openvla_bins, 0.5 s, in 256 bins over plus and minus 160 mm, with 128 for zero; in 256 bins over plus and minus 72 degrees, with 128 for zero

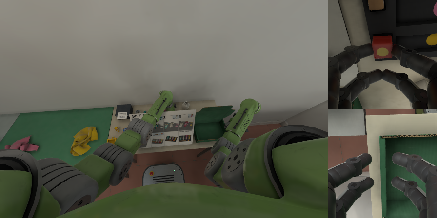R 488 154 800, 1 67 75, -100 7 -4, 25, tips 18 -21 147, 18 20 147, -18 20 146, -18 -20 146. L 72 45 921, 24 51 82, -3 -85 53, 19, tips 18 17 146, 18 -18 146, -18 -6 143, -18 6 142. Base. Head -5 58. Camera 1656, 0 -53 -85

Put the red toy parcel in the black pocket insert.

128 128 128 128 128 128 51 128 128 128 128 128 128 128 128 128 128 128 128 129 130 133 127 119 130 7 128 128 128 128 128 128 128 128 128 128 128 128 128 128 128 128 128
